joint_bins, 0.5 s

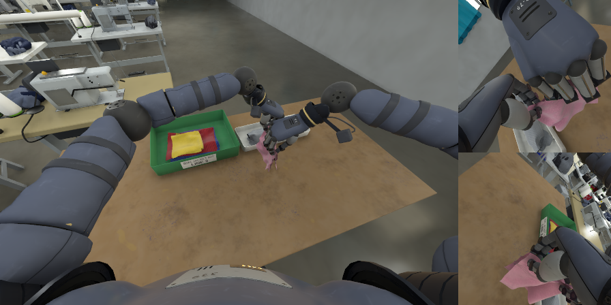R joints 91 60 -93 111 116 -59 -52, 450 -161 211, 6 2 -100, -8 100 2, 0, tips 16 44 122, 21 59 125, 4 57 125, -13 54 122, -27 56 109. L joints 84 4 -83 71 94 -57 -24, 551 -151 210, 6 -2 -100, -8 100 -2, 0, tips 16 -44 122, 21 -58 125, 5 -59 124, -13 -55 122, -27 -58 109. Torso joints 713. Base. Head 0 52. Camera 125 0 618, 61 0 -79, 0 -100 0

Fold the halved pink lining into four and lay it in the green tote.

128 127 129 128 127 128 128 0 128 128 128 128 128 128 128 128 128 128 128 128 128 128 128 129 129 127 130 126 128 129 0 128 128 128 128 128 128 128 128 128 128 128 128 128 128 128 128 128 128 128 128 128
